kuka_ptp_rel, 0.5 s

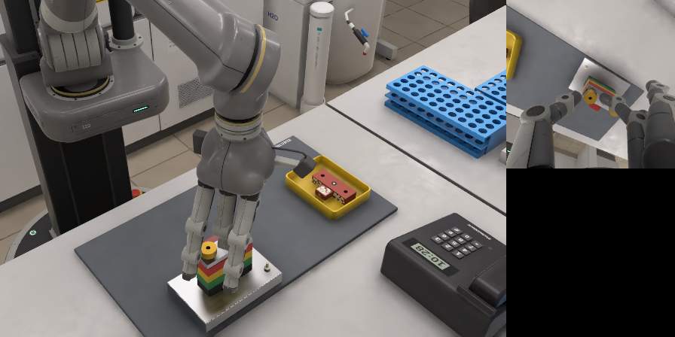R joints 10 34 21 68 -40 95 35, 699 27 131, 1 1 -100, 58 -81 0, 31, tips 0 -28 175, 30 103 173, 0 26 178, -30 103 172. Torso joints 594. Base. Camera 1232 -296 769, -64 41 -65, 53 85 2

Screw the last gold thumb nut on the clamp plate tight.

PTP_REL {A1 -0.17, A2 -1.90, A3 -0.35, A4 -0.36, A5 -0.13, A6 1.34, A7 0.22}
GRIP(74.2)
SET_thumb({thumb_x 0.0, thumb_y -19.8, thumb_z -0.2})
SET_index({index_x 0.0, index_y 10.9, index_z -8.0})
SET_middle({middle_x 0.0, middle_y 20.3, middle_z 0.1})
SET_ring({ring_x 0.0, ring_y 10.5, ring_z -7.6})
